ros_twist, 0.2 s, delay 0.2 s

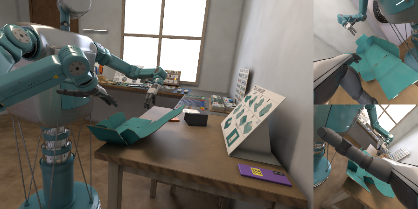R 395 -215 945, 0 7 -100, 4 100 7, 96, tips 122 1 32, 27 143 97, 4 154 102. L 455 213 894, 1 -10 -99, -3 99 -10, 96, tips 15 36 106, 22 -130 107, 4 -130 108. Base. Camera 743 -734 1152, -25 94 -23, 96 28 8

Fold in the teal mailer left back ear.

right_twist: {linear: {x: 0.013, y: 0.106, z: 0.038}, angular: {x: -0.13, y: 0.00, z: 0.00}}
right_gripper: {position: 0.096}
right_thumb: {thumb_x: 0.000, thumb_y: 0.000, thumb_z: 0.000}
right_index: {index_x: 0.000, index_y: 0.000, index_z: 0.000}
right_middle: {middle_x: 0.000, middle_y: -0.001, middle_z: 0.006}
left_twist: {linear: {x: 0.059, y: 0.150, z: 0.006}, angular: {x: -0.12, y: 0.03, z: 0.05}}
left_gripper: {position: 0.096}
left_thumb: {thumb_x: 0.000, thumb_y: 0.000, thumb_z: 0.000}
left_index: {index_x: 0.000, index_y: 0.000, index_z: 0.000}
left_middle: {middle_x: 0.000, middle_y: 0.000, middle_z: 0.000}
cmd_vel: {linear: {x: 0.000, y: 0.000}, angular: {z: 0.00}}
